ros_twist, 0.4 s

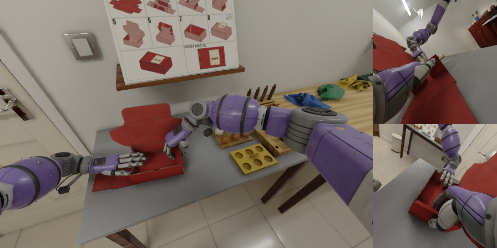R 511 -80 45, -6 -5 -100, 6 100 -5, 20, tips 15 31 123, 24 66 125, 7 67 124, -10 42 60. L 511 130 -11, -2 -53 -85, 6 85 -53, 31, tips 56 -104 74, 27 -145 95, 5 -154 102, -18 -144 98. Base. Head -15 42. Camera 162 -22 530, 72 -19 -67, -26 -97 0

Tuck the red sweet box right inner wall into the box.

right_twist: {linear: {x: 0.001, y: 0.001, z: 0.000}, angular: {x: -0.07, y: 0.01, z: 0.02}}
right_gripper: {position: 0.005}
right_thumb: {thumb_x: 0.000, thumb_y: 0.006, thumb_z: -0.002}
right_index: {index_x: 0.000, index_y: 0.000, index_z: 0.000}
right_middle: {middle_x: 0.000, middle_y: 0.000, middle_z: 0.000}
right_ring: {ring_x: 0.000, ring_y: 0.000, ring_z: 0.000}
left_twist: {linear: {x: 0.000, y: 0.000, z: 0.000}, angular: {x: 0.00, y: 0.00, z: 0.00}}
left_gripper: {position: 0.016}
left_thumb: {thumb_x: 0.000, thumb_y: 0.000, thumb_z: 0.000}
left_index: {index_x: 0.000, index_y: 0.003, index_z: 0.001}
left_middle: {middle_x: 0.000, middle_y: 0.000, middle_z: 0.000}
left_ring: {ring_x: 0.000, ring_y: -0.001, ring_z: -0.002}
cmd_vel: {linear: {x: 0.000, y: 0.000}, angular: {z: 0.000}}
head: {pan: 0.00, tilt: 0.00}
